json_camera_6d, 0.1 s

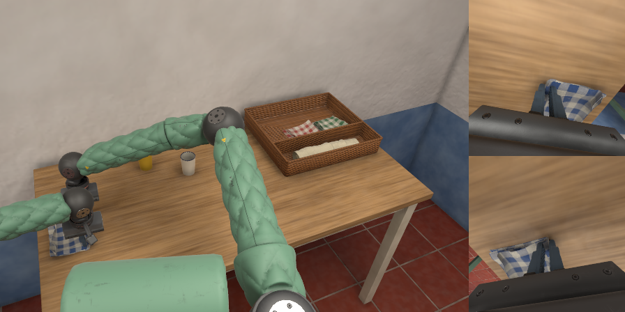R -507 209 1311, -3 85 52, 93 -17 33, 10. L -469 273 1232, -13 68 72, -93 17 -34, 10. Base. Camera 1019, 4 -78 -63
{"right": {"position": [-0.507, 0.209, 1.311], "rotation": [-0.368, -0.493, 0.788, 0.929, -0.168, 0.329], "gripper": 0.010}, "left": {"position": [-0.469, 0.273, 1.232], "rotation": [0.355, 0.710, -0.608, -0.925, 0.173, -0.338], "gripper": 0.010}, "base": [0.000, 0.000, 0.000]}

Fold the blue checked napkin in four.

{"right": {"position": [-0.511, 0.211, 1.311], "rotation": [-0.367, -0.493, 0.789, 0.930, -0.167, 0.328], "gripper": 0.006}, "left": {"position": [-0.473, 0.277, 1.232], "rotation": [0.355, 0.710, -0.609, -0.925, 0.173, -0.337], "gripper": 0.005}, "base": [0.000, 0.000, 0.000]}
